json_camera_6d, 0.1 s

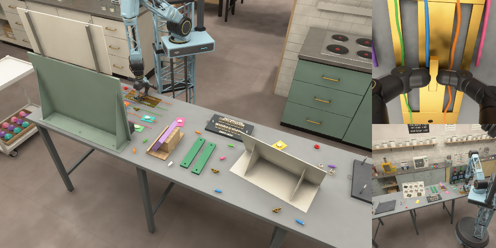R -309 -186 1997, 2 72 69, 48 -61 63, 6, tips 0 -17 155, 30 126 155, 0 13 158, -30 126 155. Base. Camera 1192, -1 -75 -66
{"arm": {"position": [-0.309, -0.186, 1.997], "rotation": [-0.874, -0.319, 0.366, 0.485, -0.611, 0.626], "gripper": 0.006, "thumb": [0.000, -0.017, 0.155], "index": [0.030, 0.126, 0.155], "middle": [0.000, 0.013, 0.158], "ring": [-0.030, 0.126, 0.155]}, "base": [0.000, 0.000, 0.000]}

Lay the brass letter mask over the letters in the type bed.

{"arm": {"position": [-0.309, -0.193, 1.992], "rotation": [-0.874, -0.319, 0.366, 0.485, -0.613, 0.624], "gripper": 0.000, "thumb": [0.000, -0.005, 0.150], "index": [0.030, 0.126, 0.155], "middle": [0.000, -0.007, 0.147], "ring": [-0.030, 0.126, 0.155]}, "base": [0.000, 0.000, 0.000]}
